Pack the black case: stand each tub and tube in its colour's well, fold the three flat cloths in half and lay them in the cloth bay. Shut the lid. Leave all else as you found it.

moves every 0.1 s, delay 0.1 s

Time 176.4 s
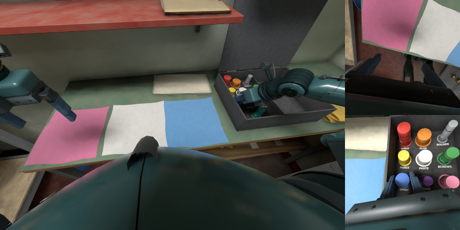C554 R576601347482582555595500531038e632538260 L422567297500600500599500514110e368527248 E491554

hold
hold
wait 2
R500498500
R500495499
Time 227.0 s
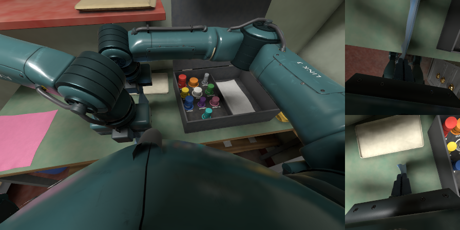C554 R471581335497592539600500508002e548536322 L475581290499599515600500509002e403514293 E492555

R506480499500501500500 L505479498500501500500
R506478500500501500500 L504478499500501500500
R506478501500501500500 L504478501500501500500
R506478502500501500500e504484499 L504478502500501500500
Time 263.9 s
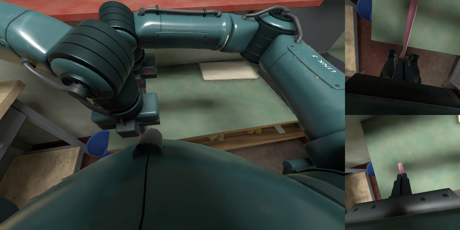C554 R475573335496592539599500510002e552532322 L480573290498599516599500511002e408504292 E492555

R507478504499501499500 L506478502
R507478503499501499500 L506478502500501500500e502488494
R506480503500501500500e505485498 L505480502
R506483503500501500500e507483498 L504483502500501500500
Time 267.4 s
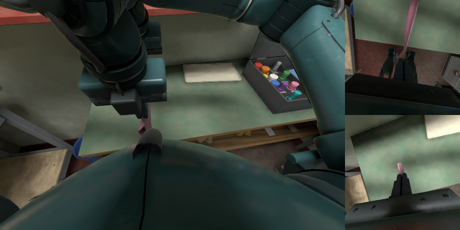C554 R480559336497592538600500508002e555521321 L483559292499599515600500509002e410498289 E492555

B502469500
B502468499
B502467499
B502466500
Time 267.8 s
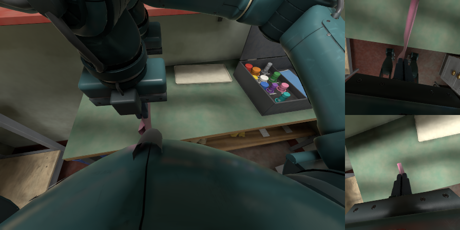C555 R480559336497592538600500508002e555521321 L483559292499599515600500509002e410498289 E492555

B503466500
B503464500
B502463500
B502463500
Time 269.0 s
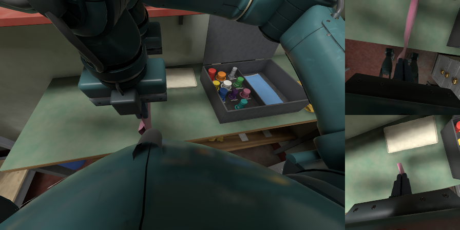C554 R480559336497592538600500508002e555521321 L483559292499599515600500509002e410498289 E492555

B503460500
B503460500
B502460500
B502461499
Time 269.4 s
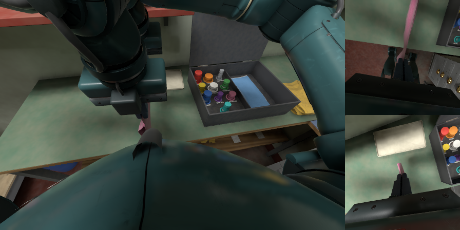C554 R480559336497592538600500508002e555521321 L483559292499599515600500509002e410498289 E492555

B502461499
B503462500
B503462500
B502463500
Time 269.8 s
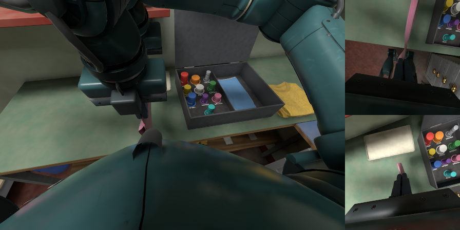C554 R480559336497592538600500508002e555521321 L483559292499599515600500509002e410498289 E492555

B502463500
B502465500
B502466500
B502466500
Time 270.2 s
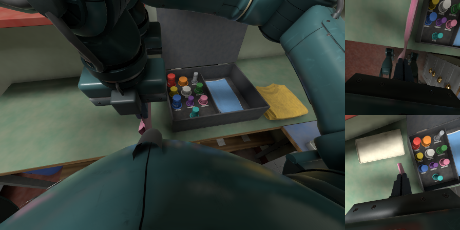C555 R480559336497592538600500508002e555521321 L483559292499599515600500509002e410498289 E492555

B503467500
B502468500
B502470500
B502471500
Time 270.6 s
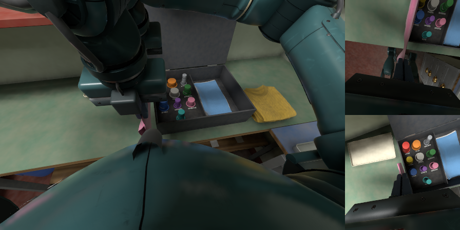C555 R480559336497592538600500508002e555521321 L483559292499599515600500509002e410498289 E492555

B502473500
B501474500
B501475500
B502477500
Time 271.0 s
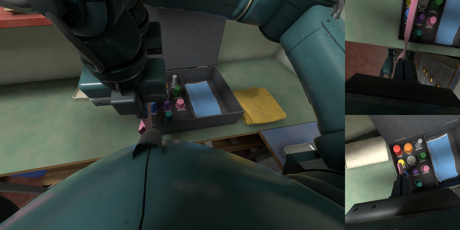C554 R480559336497592538600500508002e555521321 L483559292499599515600500509002e410498289 E492555

B502479500
B501480500
B501482500
B501484500
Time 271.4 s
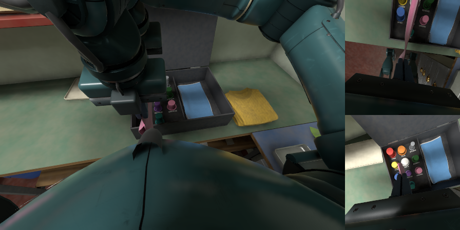C554 R480559336497592538600500508002e555521321 L483559292499599515600500509002e410498289 E492555

B501485500
B501487500
B501489500
B500491500
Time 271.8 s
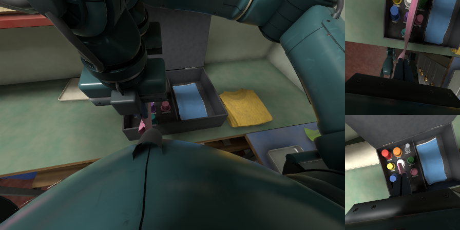C554 R480559336497592538600500508002e555521321 L483559292499599515600500509002e410498289 E492555

B500493500
B500495500
B501497500
hold
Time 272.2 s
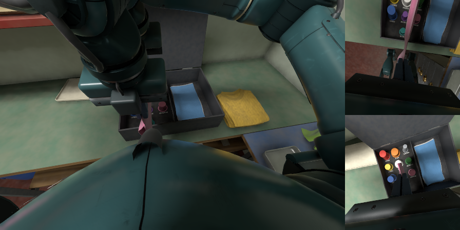C554 R480559336497592538600500508002e555521321 L483559292499599515600500509002e410498289 E492555

hold
hold
hold
hold
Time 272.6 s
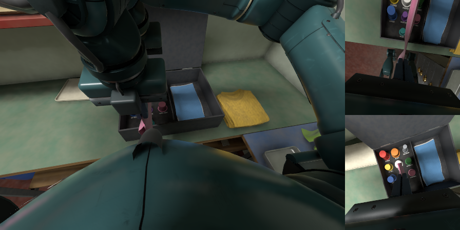C554 R480559336497592538600500508002e555521321 L483559292499599515600500509002e410498289 E492555

R500500500
L500500500
hold
hold
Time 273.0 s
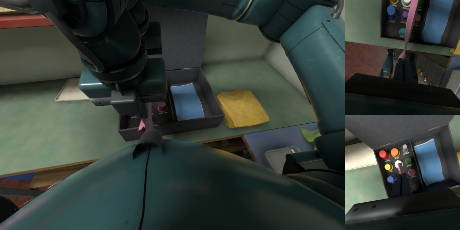C554 R480559336497592538600500508002e555521321 L483559292499599515600500509002e410498289 E492555

hold
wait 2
R502500502 L502500501
R504500504 L504500504501500500500
R507500507500499499500 L508500507502499499500
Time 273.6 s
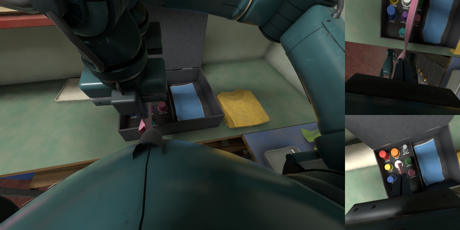C554 R480559337497592538600500508002e556521321 L484559292499599515600500509002e411498289 E492555

R509500510 L512499510503499499500
R512500513500499499500 L515499513504499499500
R514500514500498498500 L517499515504498499500
R515500515501498498500 L517499515504498499500
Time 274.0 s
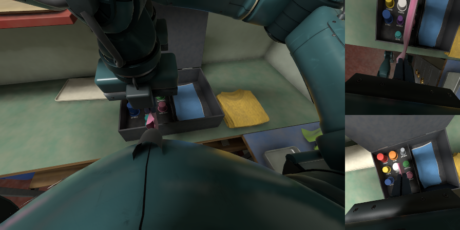C554 R485559341498592538599498510002e561521321 L490559297500598520599498511002e416497291 E492555

R515499515501498498500 L517499515504498499500
R516499515 L518499515504498498500
R517500516500499498500 L520500516504499498500
R520501517500499498500 L522500518503499498500
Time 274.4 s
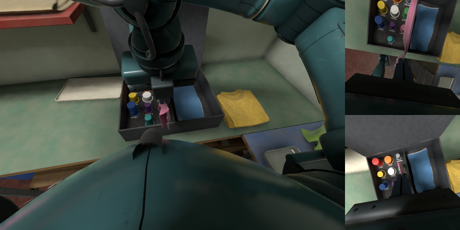C554 R492558348499592539599495513002e566522320 L497558304501597526599495513002e424497294 E492555

R522501518500499498500 L524500519503499498500e522499505
R525501519501498498500 L527500519502499498500e524499505
R526501520501498498500 L528501519501499498500
R527501520501499498500 L529501520501499498500
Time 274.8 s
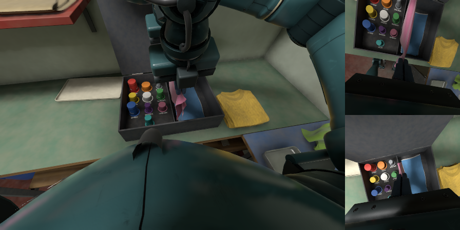C554 R502559356501592539599492515002e575523319 L509559312503596529599493515002e434497296 E492555

R527501520500499498500 L529501521501499497500
R526502520500499498500 L528501519501499497500
R525503518501499497500 L527502518501499498500
R523504515 L525504515501499498500
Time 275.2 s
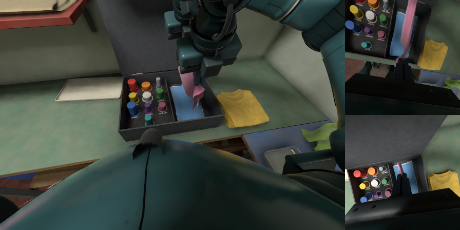C554 R514560365504592539598489517002e582525317 L521559321505595530598489517002e445501299 E492555

R521505513501500498500 L522506512501499497500
R519508510 L519508510
R517510508500500498500 L518510508501500498500
R516511506500500498500 L516511506500501498500
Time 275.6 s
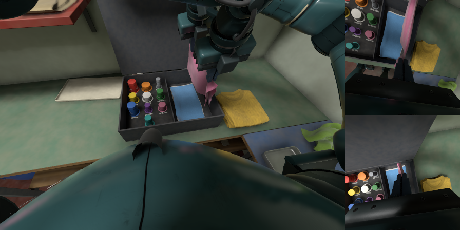C554 R523563370506591540598486517002e587527316 L531563326507595531598487518002e453504300 E492555

R514512505500500498500 L514512504500501498500
R512514503e507502497 L512513503499500498500
R510515502499500499500 L511514502499500498500
R508515502499500499500 L508515502499500498500
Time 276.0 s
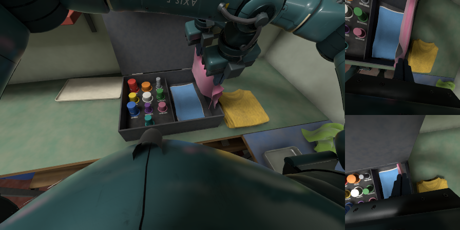C554 R529568371508591540597484517002e590528314 L537568328510595530597484517002e458508301 E492555

R507516501 L507516501499500499500
R506516501500500499500 L506516501499500499500
R505515501 L505516501499500499500
R504516500 L505515501499501499500
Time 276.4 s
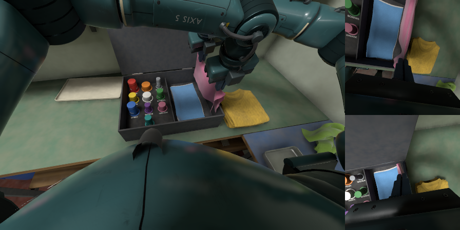C554 R532575372510592539597482517002e592531314 L540575329512595529597483517002e460513302 E492555

R504515500 L504515500499501500500
R504513501 L503514501499500500500
R503511500499500500500 L503511501
R502508500 L502508500
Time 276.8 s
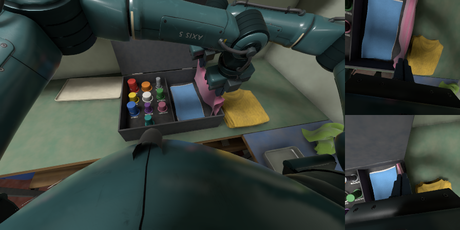C554 R534581372510592538597482517002e593534313 L541581329512595527597483517002e462516302 E492555

R501505500 L501505500
R501503500
hold
R500500500 L500500500
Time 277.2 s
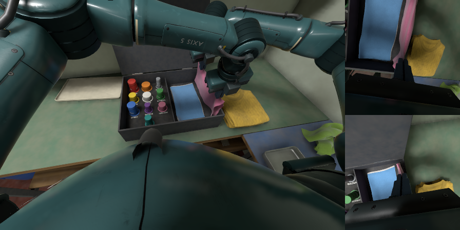C554 R534583372510592538597483517002e593535313 L542583329512595527597483517002e462517302 E492555

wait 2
R499501500 L499501499
R498502500 L499503499
R497505499 L497505499499500500500
R496507498 L495506498
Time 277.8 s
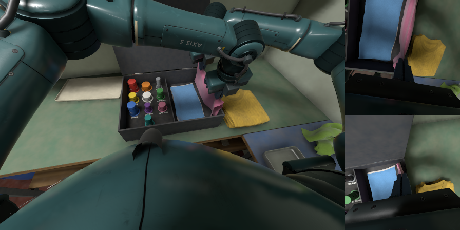C554 R533584372510592538597483517002e593535313 L541584329512596527597483517002e462518303 E492555

R492507497 L493507497498501500500
R489507497500500501500 L490508497498501500500
R487508497 L487508497498500500500
R486509497500500501500 L485508497498500500500
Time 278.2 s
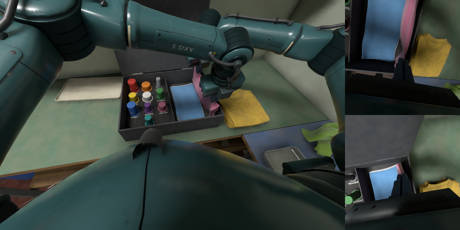C554 R529588371509592538597483517002e590537315 L537588327512596524597483517002e458519304 E492555

R484510497 L484510497498500501500
R483511497500500501500 L484511497498500501500
R483512497 L484512497498500501500e488501502
R484513497499500501500 L483512497e488501502
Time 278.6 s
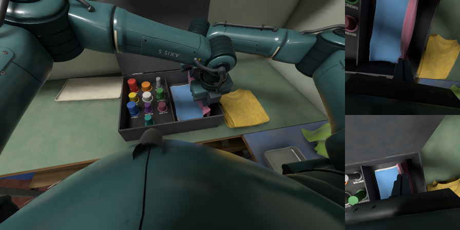C554 R522593370508592538597485517002e585540317 L530593326511597521597485517002e452520305 E492555

R484513497499500501500 L483513497499500501500e488503502
R485512497500500502500 L484513497498500501500e489502501
R486512496500500502500 L486513497498501502500e491503501
R486513497499500502500 L486512498
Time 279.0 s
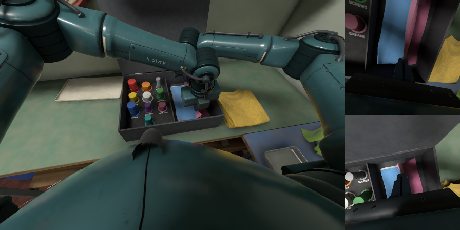C554 R515598368506593537598487517002e581543318 L523598325510598519598487517002e447521306 E492555

R486513498499500502500 L486512498499500502500
R487512497500500502500 L487512498499500503500
R488511497500500503500 L488511497499500503500
R489510498 L489511497499500502500
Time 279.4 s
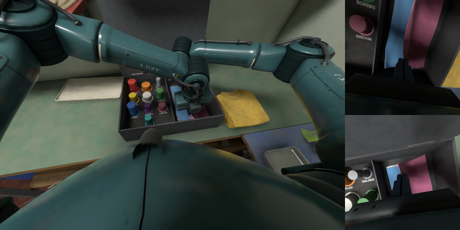C554 R509604367503593536598491517002e577546319 L517604324506598518598491517002e444523306 E492555

R489510498500500502500 L489510498499500502500
R489509498500500502500 L490509499
R491508498500500502500 L491508498500500502500
R492507498 L491507498
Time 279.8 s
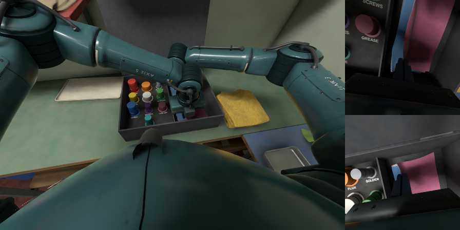C554 R505608367500593536598493517002e574549320 L512608323504598517598493517002e442524307 E492555

R494506499499500501500 L494505499
R496504499 L496504499499500501500
hold
R499500500
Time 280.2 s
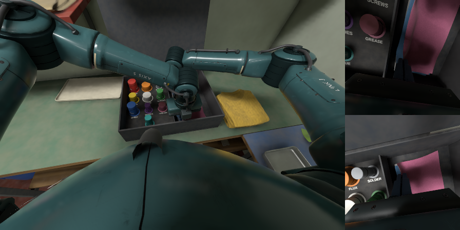C554 R503610366499594535598494517002e573550320 L510610323502599516598495517002e441525307 E492555

hold
hold
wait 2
R500500500500500500520 L500500500501500500520
hold
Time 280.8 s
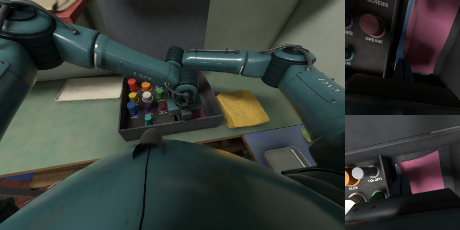C554 R503610366499594535598494517007e573550320 L510609323502599517598495517007e441524307 E492555

hold
hold
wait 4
R500499500 L500499500
R500497500500500501500 L500498500
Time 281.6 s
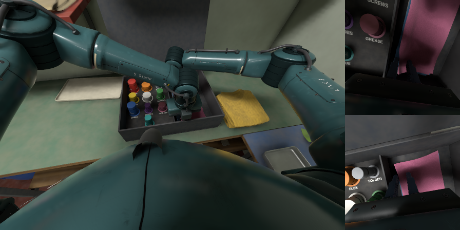C554 R503610366499594535598494517022e573550320 L510609323502598517598495517022e441524307 E492555

R500495500 L500495500
R500493500500500501500 L500493500499500501500
R500490500500500501500 L499490500
R500487500500500501500e502491501 L500487500500500502500
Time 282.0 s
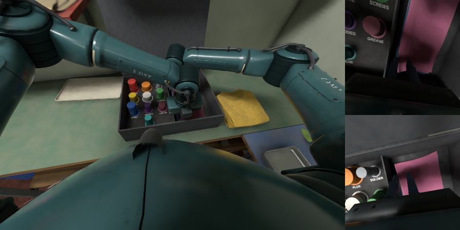C554 R503606366498594535598496517022e574548320 L510606323501599516598496517022e441523306 E492555

R500484500500500501500 L500484499
R500481499500500502500 L499482499500500501500
R500480499 L499480499500500501500
R500479499499500501500 L499479498500500502500
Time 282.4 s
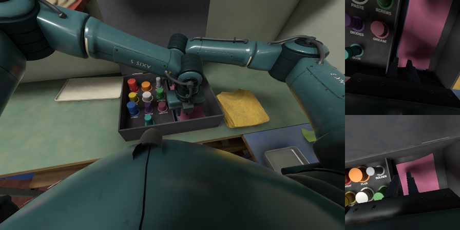C554 R503598366496593535599498517022e575544320 L510598322499599517598498517022e441518305 E492555

R503479499499500501500 L498479498
R508479498 L497480497502500502500
R512479499499501500500 L496480495504500502500
R517480498499501500509 L496480494505500501509
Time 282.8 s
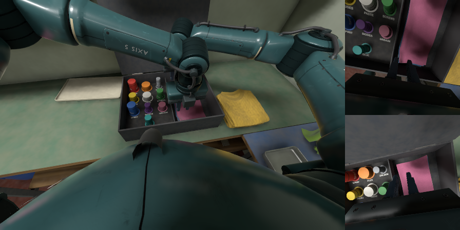C554 R506589365495594534599499517022e579540319 L509589321497598520599500517022e440512304 E492555

R522482499499501500500 L494481495506499501500
R527486499499501500521 L492482496507500502529e496480492
R531490499499501500500 L490484498508500502500
R534492499498502500530 L488485500508500501536
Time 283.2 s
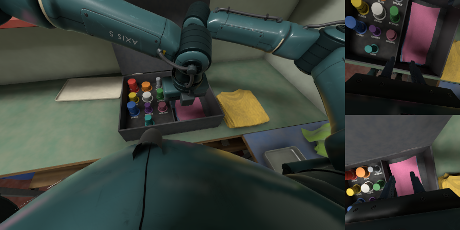C554 R517582364495594533599500515049e588537316 L505581319495595530599500517049e438504300 E492555

R537494500 L487486502508500501500
R538496500499501499534 L487487503509500502536
R539496500499501499500 L489489503508500502500
R539496500499501500530e527496481 L490490502507500501524
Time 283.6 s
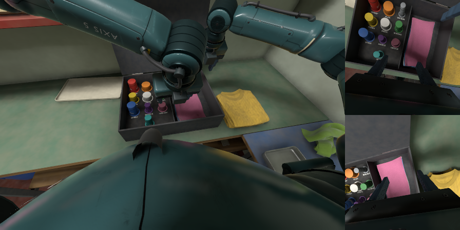C554 R534580364496595531599500513085e600537309 L500575320493590542599500517085e434499297 E492555

R539497499498501500500 L493493502505500501500
R538497497498501500516 L496496501
R537498494498501500500 L498498501501500501500
R537499492499501499500
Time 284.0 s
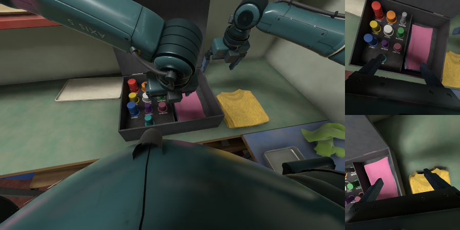C554 R551579363496596529599500512110e611536299 L498573321492588547599500517100e433497296 E492555

R536500490499501499500
R534500489498501500500
R531500491498501500500
R526500492
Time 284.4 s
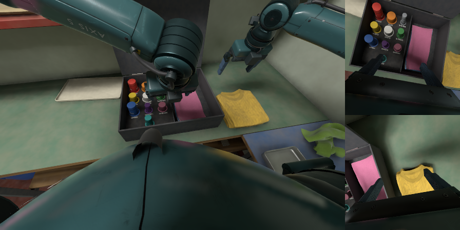C554 R566579358497596527599500511110e620537289 L498573321492588547599500517100e433497296 E492555

R519500494
R512500496
R506500499
hold
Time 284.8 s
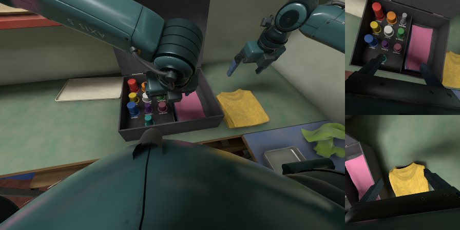C554 R572579356497596527599500511110e623537285 L498573321492588547599500517100e433497296 E492555

hold
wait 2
B498500500
B495499500
R500500499 B492499500
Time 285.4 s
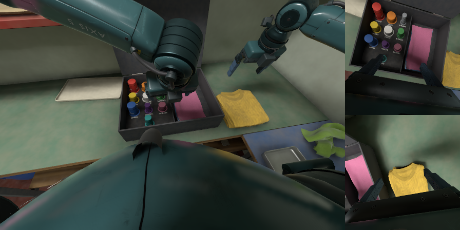C555 R572579356497596527599500511110e623537284 L498573321492588547599500517100e433497295 E492555

B491499500
B491499500
B492499500
B493499500
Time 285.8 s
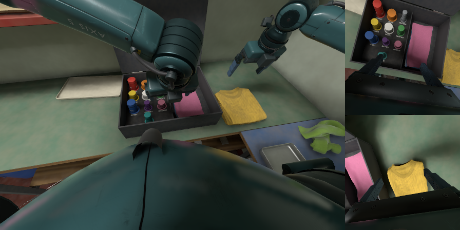C554 R572579356497596527599500511110e623537285 L498573321492588547599500517100e433497295 E492555

B495499500
B497500500
L500500500
hold
